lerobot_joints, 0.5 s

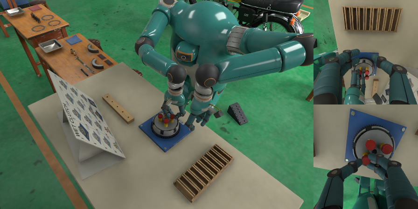R joints 97 -4 -57 63 69 -102 153, 401 197 107, 0 -1 -100, 32 -95 1, 10, tips 0 -16 144, 12 13 147, -12 9 146. L joints 137 90 -123 110 -68 77 36, 427 347 205, -1 1 -100, 100 -1 -1, 27, tips 0 23 145, 12 -22 146, -12 -22 146. Torso joints 460. Base. Camera 882 630 848, -46 -52 -72, -76 65 1
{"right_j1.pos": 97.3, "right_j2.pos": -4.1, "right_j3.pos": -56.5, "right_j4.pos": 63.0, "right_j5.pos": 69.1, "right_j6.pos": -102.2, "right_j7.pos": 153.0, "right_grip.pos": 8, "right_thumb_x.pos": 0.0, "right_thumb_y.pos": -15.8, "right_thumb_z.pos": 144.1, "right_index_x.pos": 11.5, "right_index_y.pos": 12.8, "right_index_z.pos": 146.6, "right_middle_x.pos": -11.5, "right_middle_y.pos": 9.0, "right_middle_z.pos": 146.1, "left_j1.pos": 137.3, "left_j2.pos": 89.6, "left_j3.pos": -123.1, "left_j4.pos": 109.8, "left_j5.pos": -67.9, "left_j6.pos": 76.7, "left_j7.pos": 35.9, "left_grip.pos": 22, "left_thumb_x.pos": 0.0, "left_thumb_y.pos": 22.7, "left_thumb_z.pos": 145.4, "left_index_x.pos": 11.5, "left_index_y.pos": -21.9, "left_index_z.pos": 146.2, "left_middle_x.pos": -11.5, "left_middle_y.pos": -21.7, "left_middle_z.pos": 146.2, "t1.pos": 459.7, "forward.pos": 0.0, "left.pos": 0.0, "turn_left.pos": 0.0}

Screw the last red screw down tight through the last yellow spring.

{"right_j1.pos": 97.9, "right_j2.pos": -4.4, "right_j3.pos": -56.0, "right_j4.pos": 62.6, "right_j5.pos": 69.3, "right_j6.pos": -102.6, "right_j7.pos": 153.1, "right_grip.pos": 0, "right_thumb_x.pos": 0.0, "right_thumb_y.pos": -17.3, "right_thumb_z.pos": 144.2, "right_index_x.pos": 11.5, "right_index_y.pos": 13.1, "right_index_z.pos": 146.6, "right_middle_x.pos": -11.5, "right_middle_y.pos": 9.2, "right_middle_z.pos": 146.1, "left_j1.pos": 137.2, "left_j2.pos": 89.6, "left_j3.pos": -123.1, "left_j4.pos": 109.8, "left_j5.pos": -67.9, "left_j6.pos": 76.6, "left_j7.pos": 35.9, "left_grip.pos": 22, "left_thumb_x.pos": 0.0, "left_thumb_y.pos": 23.6, "left_thumb_z.pos": 145.0, "left_index_x.pos": 11.5, "left_index_y.pos": -22.5, "left_index_z.pos": 146.2, "left_middle_x.pos": -11.5, "left_middle_y.pos": -21.3, "left_middle_z.pos": 146.1, "t1.pos": 459.8, "forward.pos": 0.1, "left.pos": 0.0, "turn_left.pos": 0.0}
